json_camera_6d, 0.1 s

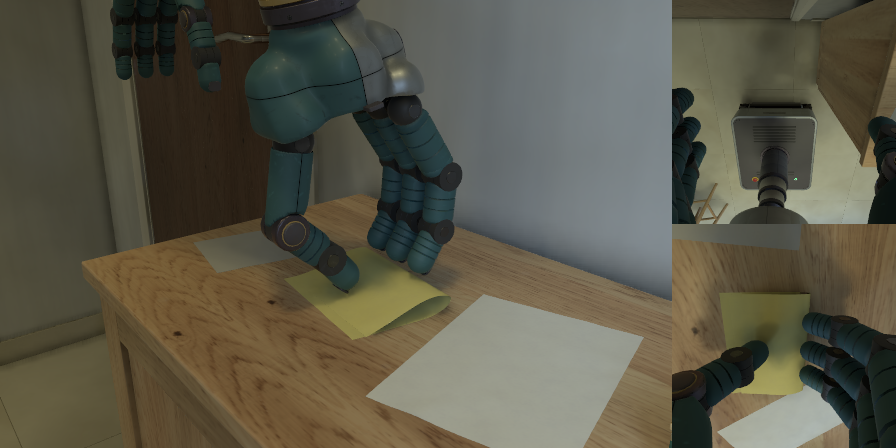R 34 27 629, 23 87 44, 83 -41 37, 38, tips 0 -34 231, 37 33 234, 0 32 234, -37 33 234. L -248 -240 960, 1 94 34, 61 26 -75, 202, tips 0 120 232, 37 -117 234, 0 -117 234, -37 -117 234. Camera 279, -2 -94 -34
{"right": {"position": [0.034, 0.027, 0.629], "rotation": [-0.504, -0.281, 0.817, 0.833, -0.407, 0.374], "gripper": 0.038, "thumb": [0.000, -0.034, 0.231], "index": [0.037, 0.033, 0.234], "middle": [0.000, 0.032, 0.234], "ring": [-0.037, 0.033, 0.234]}, "left": {"position": [-0.248, -0.240, 0.960], "rotation": [0.795, -0.215, 0.567, 0.606, 0.259, -0.752], "gripper": 0.202, "thumb": [0.000, 0.120, 0.232], "index": [0.037, -0.117, 0.234], "middle": [0.000, -0.117, 0.234], "ring": [-0.037, -0.117, 0.234]}}

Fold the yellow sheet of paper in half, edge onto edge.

{"right": {"position": [0.037, 0.035, 0.633], "rotation": [-0.502, -0.284, 0.817, 0.859, -0.276, 0.432], "gripper": 0.030, "thumb": [0.000, -0.030, 0.231], "index": [0.037, 0.031, 0.234], "middle": [0.000, 0.031, 0.234], "ring": [-0.037, 0.031, 0.234]}, "left": {"position": [-0.247, -0.239, 0.960], "rotation": [0.796, -0.215, 0.566, 0.606, 0.258, -0.753], "gripper": 0.202, "thumb": [0.000, 0.120, 0.232], "index": [0.037, -0.117, 0.234], "middle": [0.000, -0.117, 0.234], "ring": [-0.037, -0.117, 0.234]}}
